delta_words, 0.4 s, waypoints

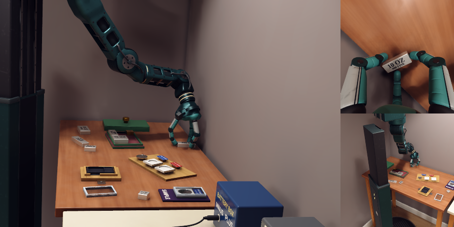R 99 514 1863, 0 100 0, -59 0 80, 56, tips 0 -34 153, 35 20 153, -30 17 153. Base. Camera 1393, 2 21 98, 100 -7 0

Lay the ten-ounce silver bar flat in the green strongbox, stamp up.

R right 0 close 11t500510500i501500500m508495500 B500500500
